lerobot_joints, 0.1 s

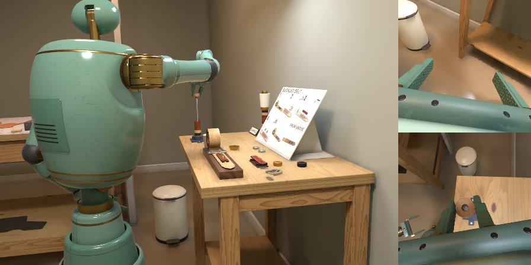R joints 95 8 -71 51 -115 81 -42, 674 9 1110, 31 51 -80, 85 -52 0, 33. L joints -22 4 1 75 134 -21 -137, 295 226 599, 81 -22 -54, -33 -94 -12, 110. Torso joints 339. Base. Camera -703 -976 1201, 80 57 -17, 57 -82 -4
{"right_j1.pos": 95.1, "right_j2.pos": 8.3, "right_j3.pos": -71.1, "right_j4.pos": 50.6, "right_j5.pos": -114.8, "right_j6.pos": 80.7, "right_j7.pos": -42.2, "right_grip.pos": 30, "left_j1.pos": -22.0, "left_j2.pos": 3.8, "left_j3.pos": 0.6, "left_j4.pos": 74.9, "left_j5.pos": 134.0, "left_j6.pos": -20.7, "left_j7.pos": -137.4, "left_grip.pos": 100, "t1.pos": 338.6, "forward.pos": 0.0, "left.pos": 0.0, "turn_left.pos": 0.0}

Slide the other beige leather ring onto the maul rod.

{"right_j1.pos": 94.4, "right_j2.pos": 8.7, "right_j3.pos": -71.2, "right_j4.pos": 51.6, "right_j5.pos": -115.1, "right_j6.pos": 80.0, "right_j7.pos": -41.6, "right_grip.pos": 20, "left_j1.pos": -22.0, "left_j2.pos": 3.8, "left_j3.pos": 0.6, "left_j4.pos": 74.9, "left_j5.pos": 134.0, "left_j6.pos": -20.7, "left_j7.pos": -137.4, "left_grip.pos": 100, "t1.pos": 338.6, "forward.pos": 0.0, "left.pos": -0.1, "turn_left.pos": 0.0}
